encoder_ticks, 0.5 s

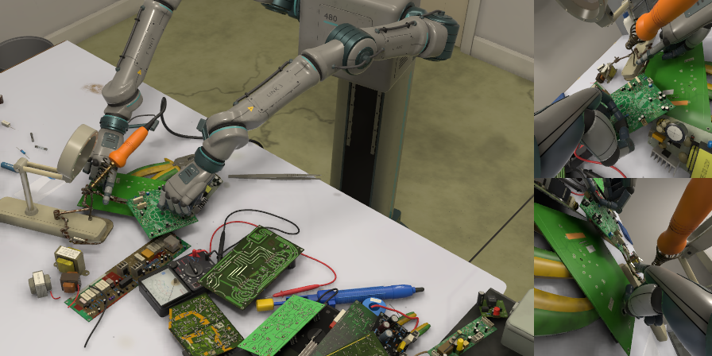R joints 126 28 9 78 79 -11 -133, 718 -298 734, 36 -13 -92, 82 51 25, 0, tips 20 74 97, 27 140 93, 5 29 74, -8 26 69, -18 29 64. L joints 111 -20 7 37 23 -45 0, 714 -84 769, -6 -6 -100, -89 46 3, 0, tips 17 -33 104, 19 -61 105, 7 -33 70, -8 -28 64, -17 -31 57. Torso joints 607. Camera 1814 751 2033, -66 -38 -65, -50 86 1
3477,2366,2151,2940,2952,1919,531,0,20,74,97,27,140,93,5,29,74,-8,26,69,-18,29,64,3316,1821,2131,2470,2315,1537,2051,0,17,-33,104,19,-61,105,7,-33,70,-8,-28,64,-17,-31,57,607

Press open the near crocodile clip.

3458,2344,2134,2929,2942,1916,557,0,19,73,97,31,127,105,6,28,75,-8,26,69,-17,29,64,3306,1829,2155,2456,2268,1537,2090,0,17,-38,100,20,-52,100,7,-33,70,-8,-28,63,-16,-31,58,605
